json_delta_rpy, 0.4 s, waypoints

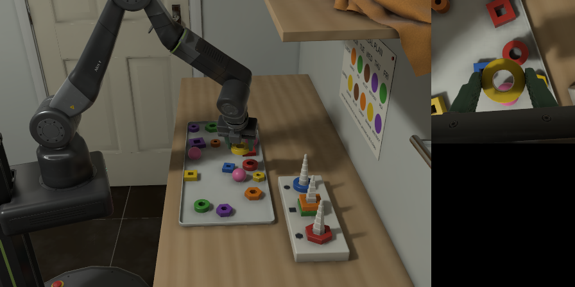R 571 -86 909, 23 39 -89, 86 -52 0, 55. Base. Camera 154 -1232 1619, 25 83 -50, 95 -30 -3

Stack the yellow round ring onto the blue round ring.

{"arm": {"position": {"x": 91.4, "y": -112.1, "z": 56.6}, "rotation": {"roll": 0.0, "pitch": -0.3, "yaw": -3.4}, "grip": 0.37}}
